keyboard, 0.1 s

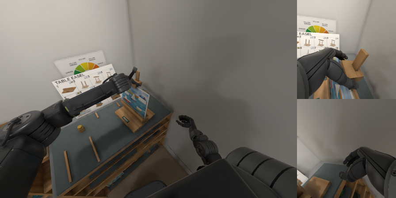R 187 515 338, -74 31 60, 63 1 78, 24, tips 13 21 104, 17 57 106, 3 58 105, -11 58 102, -23 60 92. L -84 351 493, 53 67 52, 71 -1 -70, 72, tips 13 4 105, 20 -81 105, 6 -81 106, -9 -35 51, -19 -34 47. Base. Head -20 45. Camera 650, 0 71 71, 100 0 0

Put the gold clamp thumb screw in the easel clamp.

L> a3 r4 s4
